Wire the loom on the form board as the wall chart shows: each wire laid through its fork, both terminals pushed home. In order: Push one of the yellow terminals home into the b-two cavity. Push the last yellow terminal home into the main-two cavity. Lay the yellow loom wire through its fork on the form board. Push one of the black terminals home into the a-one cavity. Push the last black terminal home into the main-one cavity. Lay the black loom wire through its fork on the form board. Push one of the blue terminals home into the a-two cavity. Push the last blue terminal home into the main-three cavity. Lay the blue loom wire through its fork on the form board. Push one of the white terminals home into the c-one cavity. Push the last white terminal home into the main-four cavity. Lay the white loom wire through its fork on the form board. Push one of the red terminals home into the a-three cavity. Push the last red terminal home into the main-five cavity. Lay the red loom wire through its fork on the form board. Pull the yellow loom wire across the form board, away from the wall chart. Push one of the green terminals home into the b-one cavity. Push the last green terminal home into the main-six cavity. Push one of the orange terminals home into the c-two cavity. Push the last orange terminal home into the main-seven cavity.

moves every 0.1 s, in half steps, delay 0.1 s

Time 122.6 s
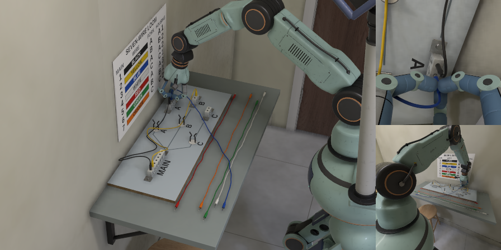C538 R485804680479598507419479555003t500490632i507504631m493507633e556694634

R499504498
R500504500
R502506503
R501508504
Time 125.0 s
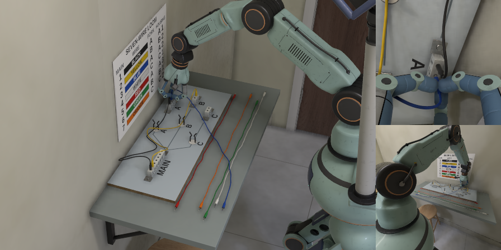C538 R485804680480598507419479555003t500491631i507504632m493508633e556694634

R503502498
R504504499
R504504502
R502506503
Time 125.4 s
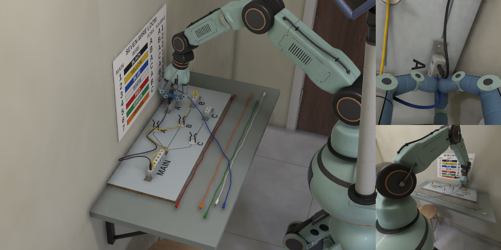C538 R486804680479598507419479555003t500491631i507504632m493509633e556694634

R499506506
R498506504
R497508502
R496510501
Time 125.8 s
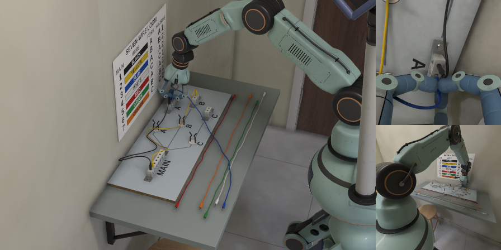C538 R486804680480598507419479555003t500491631i507504631m493508633e556694634

R498514501
R500520500
R500528500
R500536500
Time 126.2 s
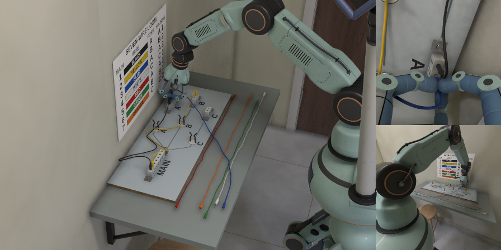C538 R485804680479598507419479555003t500491631i507505631m493509633e556694634

hold
R502534499
hold
hold
R500516500
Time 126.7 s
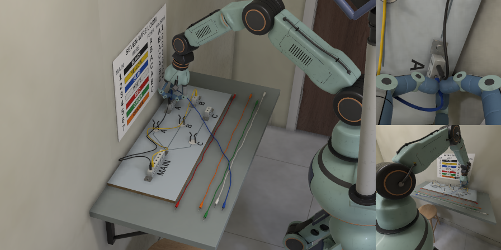C538 R485805680478597508419478555004t500492629i507506631m494510632e556695634

R500504500
R500502500
hold
hold
